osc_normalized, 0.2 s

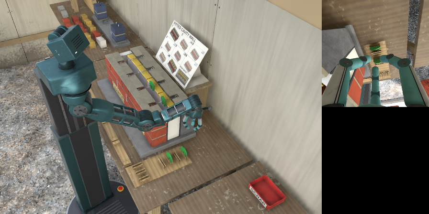R 257 542 1011, 2 -6 -100, 61 -79 6, 27, tips 0 -21 153, 19 11 152, -19 11 152. Base. Camera 1075 -298 2245, -58 44 -68, 60 80 0

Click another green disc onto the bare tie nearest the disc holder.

[0.002, 0.001, -0.137, 0.000, 0.000, 0.000, 0.64, 0.000, 0.000, 0.000, 0.000, 0.000, 0.000, 0.000, 0.000, 0.000, 0.000, 0.000, 0.000]
